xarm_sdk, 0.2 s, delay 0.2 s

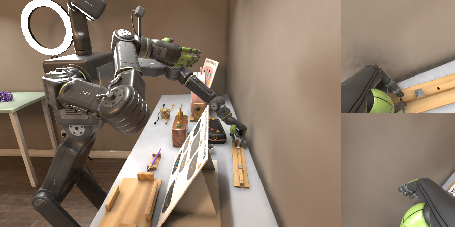R 412 -20 508, 45 89 -2, 82 -43 -38, 96, tips 15 -12 123, 21 106 124, 4 106 125, -13 107 122, -28 104 102. L 649 163 25, -3 -39 -92, -100 -1 4, 1, tips 15 -34 124, 17 -55 126, 6 -45 63, -10 -43 56, -22 -42 51. Base. Camera 476 -870 577, -14 93 -35, 99 13 -5
right.set_servo_cartesian([411.9, -20.3, 508.5, -92.3, -67.6, -24.9])
right.set_gripper_position(850)
right.move_thumb(14.9, -12.0, 123.1)
right.move_index(21.1, 105.6, 124.2)
right.move_middle(3.9, 106.3, 125.3)
right.move_ring(-12.6, 106.7, 121.6)
right.move_little(-28.2, 104.4, 102.2)
left.set_servo_cartesian([649.3, 162.9, 24.9, 177.5, -22.8, -88.2])
left.set_gripper_position(10)
left.move_thumb(14.9, -34.0, 123.8)
left.move_index(17.4, -55.3, 125.6)
left.move_middle(6.3, -44.9, 63.0)
left.move_ring(-10.0, -43.5, 55.7)
left.move_little(-21.9, -42.1, 50.9)
base.move(0.0, 0.0, 0.0)

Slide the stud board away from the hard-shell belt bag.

right.set_servo_cartesian([411.9, -21.0, 508.4, -92.3, -67.6, -24.9])
left.set_servo_cartesian([649.6, 132.7, 24.9, 177.4, -22.8, -88.1])
left.set_gripper_position(0)
left.move_thumb(17.8, -49.5, 118.2)
left.move_index(19.1, -40.4, 119.4)
left.move_middle(6.3, -44.5, 63.0)
left.move_ring(-10.3, -42.9, 55.9)
left.move_little(-21.6, -42.2, 51.0)
